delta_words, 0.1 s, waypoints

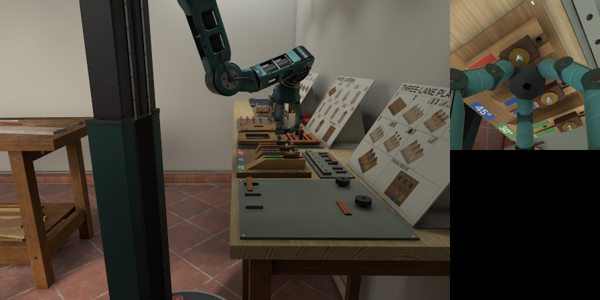R 204 220 1067, 0 100 -1, 43 -1 -90, 31, tips 0 -22 152, 21 12 152, -22 13 152. Base. Camera 321, 0 26 96, 100 1 0

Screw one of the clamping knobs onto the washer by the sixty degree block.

R left 2 down 7 away 13 ccw 2 close 14t500506498i491496496m508495497 B500500500
